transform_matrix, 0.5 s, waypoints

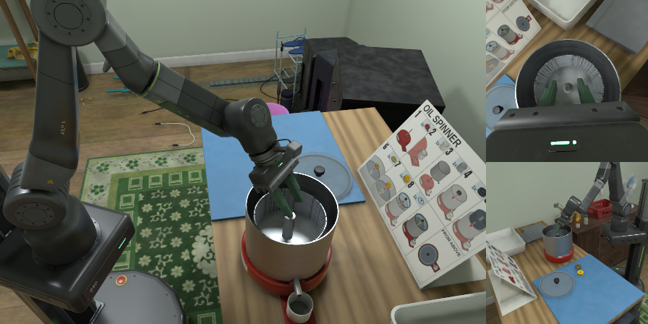R 591 171 1052, 53 -17 -83, -32 -95 0, 40. Base. Camera 649 -356 1688, -22 68 -70, 95 31 -1
matrix: 0.789 -0.316 0.528 0.591 -0.264 -0.949 -0.174 0.171 0.556 -0.002 -0.831 1.052; gripper: 0.040
base: 0.000 0.000 0.000

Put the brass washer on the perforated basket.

matrix: 0.792 -0.228 0.566 0.519 -0.187 -0.974 -0.130 0.206 0.581 -0.002 -0.814 1.093; gripper: 0.062
